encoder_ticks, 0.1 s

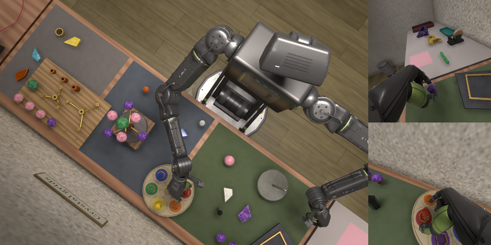R joints 55 13 -62 75 33 -58 64, 607 36 90, 1 39 -92, 100 -1 0, 42, tips 15 8 125, 15 86 126, 7 43 71, -10 41 62, -22 40 56. L joints 67 94 -90 118 35 -76 140, 375 550 129, 38 3 -92, 5 -100 -1, 9, tips 15 -30 124, 16 -65 125, 7 -44 65, -10 -41 57, -21 -41 52. Torso joints 452. Base. Camera 444 -89 1452, -7 -5 -100, -59 81 0
2679,2195,1342,2901,2424,1387,2778,42,15,8,125,15,86,126,7,43,71,-10,41,62,-22,40,56,2813,3119,1020,3391,2450,1178,3643,9,15,-30,124,16,-65,125,7,-44,65,-10,-41,57,-21,-41,52,452,0,0,2048

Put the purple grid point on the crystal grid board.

2669,2254,1352,3049,2403,1292,2861,43,15,7,125,15,86,126,7,43,74,-10,41,64,-22,40,58,2853,3064,1074,3355,2495,1138,3557,0,16,-43,120,17,-52,121,7,-45,63,-10,-41,57,-21,-41,52,453,0,0,2048
